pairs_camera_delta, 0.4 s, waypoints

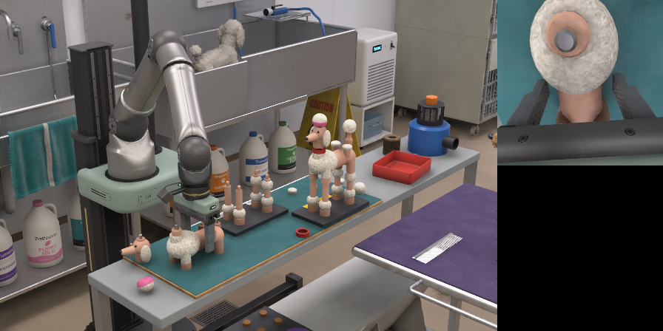R -120 180 1753, 1 93 37, -71 -25 66, 70. Base. Camera 867, -1 -93 -37

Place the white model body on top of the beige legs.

position x=+0 y=-1 z=+0 rotation rx=+0.0 ry=+0.1 rz=+0.0 grip=-37 | base forward=+0 left=+0 turn_left=+0.0
